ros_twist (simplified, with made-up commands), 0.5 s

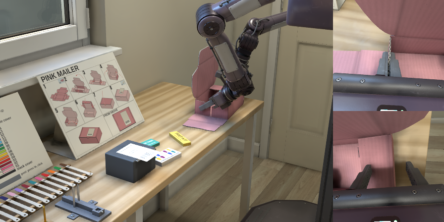R 419 -110 82, 33 12 -94, 11 -99 -8, 72. L 438 99 37, 81 5 -59, 6 -100 0, 2. Base. Camera -362 1713 713, 48 -80 -36, -85 -52 1

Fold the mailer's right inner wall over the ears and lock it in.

right_twist: {linear: {x: 0.007, y: -0.001, z: -0.068}, angular: {x: -0.09, y: -0.49, z: -0.01}}
right_gripper: {position: 0.060}
left_twist: {linear: {x: 0.000, y: 0.000, z: 0.000}, angular: {x: 0.00, y: 0.00, z: 0.00}}
left_gripper: {position: 0.000}
cmd_vel: {linear: {x: 0.000, y: 0.000}, angular: {z: 0.000}}
